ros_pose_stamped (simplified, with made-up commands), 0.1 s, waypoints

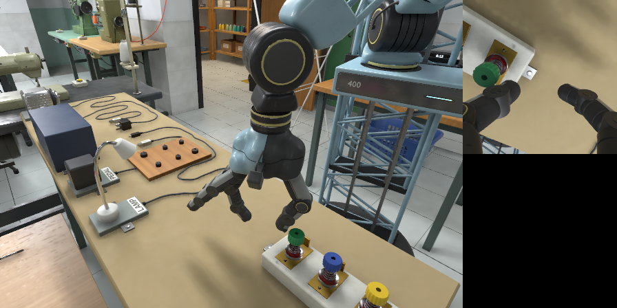R 677 -30 90, 0 0 -100, 32 -95 0, 45, tips 0 -36 176, 30 124 157, 0 32 178, -30 122 160. Camera 1019 171 438, -68 -55 -49, -63 78 0
pose: {position: {x: 0.6766, y: -0.0297, z: 0.0901}, orientation: {x: 0.987, y: 0.160, z: 0.001, w: 0.001}}
gripper: {position: 0.0451}
thumb: {thumb_x: 0.0000, thumb_y: -0.0360, thumb_z: 0.1758}
index: {index_x: 0.0303, index_y: 0.1244, index_z: 0.1570}
middle: {middle_x: 0.0000, middle_y: 0.0324, middle_z: 0.1778}
ring: {ring_x: -0.0303, ring_y: 0.1218, ring_z: 0.1596}

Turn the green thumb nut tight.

pose: {position: {x: 0.6563, y: -0.0205, z: 0.0901}, orientation: {x: 0.986, y: 0.165, z: 0.001, w: 0.001}}
gripper: {position: 0.0450}
thumb: {thumb_x: 0.0000, thumb_y: -0.0356, thumb_z: 0.1757}
index: {index_x: 0.0303, index_y: 0.1247, index_z: 0.1567}
middle: {middle_x: 0.0000, middle_y: 0.0325, middle_z: 0.1778}
ring: {ring_x: -0.0303, ring_y: 0.1256, ring_z: 0.1559}
